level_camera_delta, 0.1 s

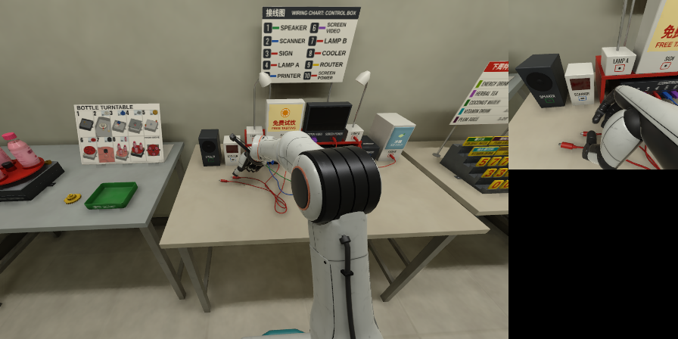R -79 569 744, -54 84 9, 32 10 94, 8, tips 25 46 155, 25 87 157, 9 62 105, -14 57 94, -30 56 85. Base. Head -3 37. Camera 622, 0 60 80, 100 0 0

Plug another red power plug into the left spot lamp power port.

R490522500509491496499t500500500i500500500m500500500r500500499l500500500 B500500500
